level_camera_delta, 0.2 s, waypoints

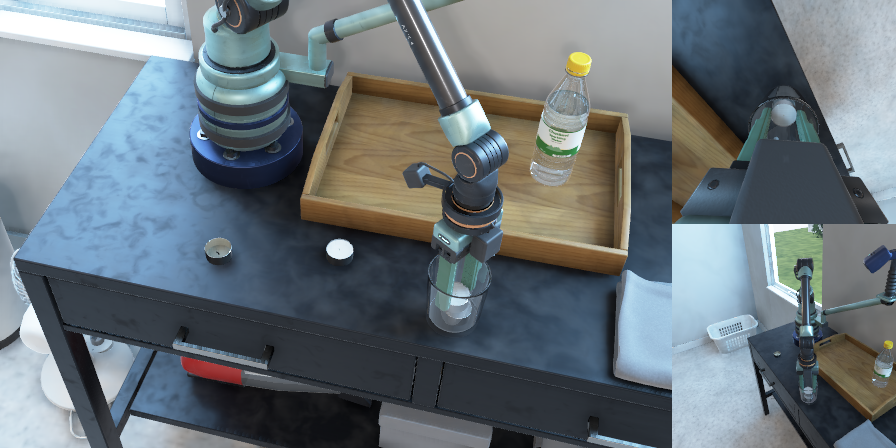R 162 856 683, 0 100 0, -74 0 -67, 37. Camera 1673, 1 73 68, 100 -1 0

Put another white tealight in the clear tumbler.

R500500500500500500515
